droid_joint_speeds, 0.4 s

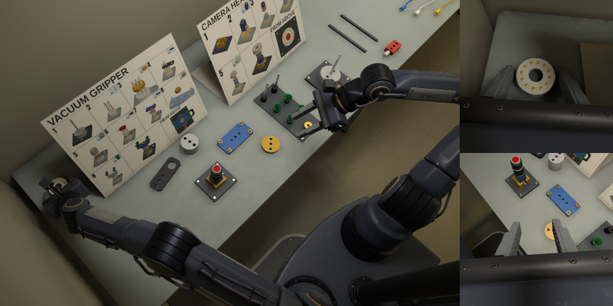R joints 87 38 110 123 141 -48 -20, 396 -162 215, 38 55 -74, 82 -57 0, 46. L joints 11 66 -24 48 60 20 111, 789 406 19, 77 0 -64, 0 -100 0, 67. Torso joints 510. Base. Camera 221 344 1064, 26 -33 -91, -70 -71 6

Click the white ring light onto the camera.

[0.00, 0.00, 0.00, 0.00, 0.00, 0.00, 0.00, 0.58, 0.00, -0.02, -0.01, 0.00, 0.01, 0.04, 0.00, 0.62, 0.001, 0.000, 0.000, 0.000]
